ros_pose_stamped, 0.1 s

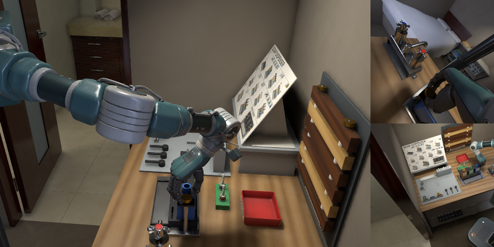R 454 -352 142, 0 0 -100, -100 6 0, 22, tips 15 27 124, 24 65 125, 7 64 126, -10 40 66, -22 39 59. Base. Camera 124 -987 750, 40 79 -47, 90 -44 2
pose: {position: {x: 0.4538, y: -0.3524, z: 0.1419}, orientation: {x: -0.687, y: 0.726, z: 0.002, w: 0.000}}
gripper: {position: 0.0224}
thumb: {thumb_x: 0.0148, thumb_y: 0.0271, thumb_z: 0.1243}
index: {index_x: 0.0236, index_y: 0.0653, index_z: 0.1255}
middle: {middle_x: 0.0067, middle_y: 0.0638, middle_z: 0.1256}
ring: {ring_x: -0.0096, ring_y: 0.0398, ring_z: 0.0656}
little: {little_x: -0.0216, little_y: 0.0388, little_z: 0.0592}
base: {forward: 0.0000, left: 0.0000, turn_left: 0.000}

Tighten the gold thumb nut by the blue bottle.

pose: {position: {x: 0.4539, y: -0.3535, z: 0.1411}, orientation: {x: -0.687, y: 0.727, z: 0.001, w: 0.001}}
gripper: {position: 0.0053}
thumb: {thumb_x: 0.0163, thumb_y: 0.0428, thumb_z: 0.1198}
index: {index_x: 0.0226, index_y: 0.0594, index_z: 0.1235}
middle: {middle_x: 0.0057, middle_y: 0.0579, middle_z: 0.1225}
ring: {ring_x: -0.0096, ring_y: 0.0403, ring_z: 0.0632}
little: {little_x: -0.0206, little_y: 0.0393, little_z: 0.0572}
